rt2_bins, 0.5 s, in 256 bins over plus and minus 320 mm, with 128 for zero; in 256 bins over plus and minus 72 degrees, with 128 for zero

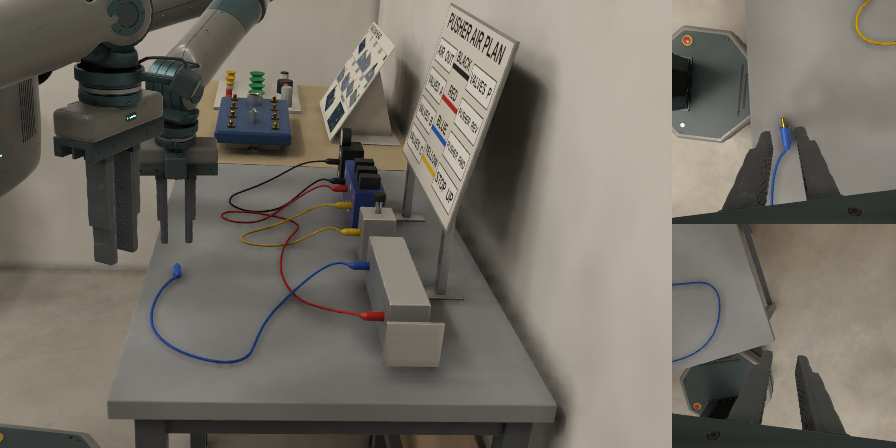R 440 -435 228, 0 0 -100, -29 -96 0, 28. L 406 -39 72, -2 12 -99, 96 26 1, 28. Base. Camera 711 -1226 604, -3 92 -38, 100 7 7

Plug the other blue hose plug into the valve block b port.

0 128 128 128 128 128 128 200 129 124 109 128 128 128 200 128 128 128
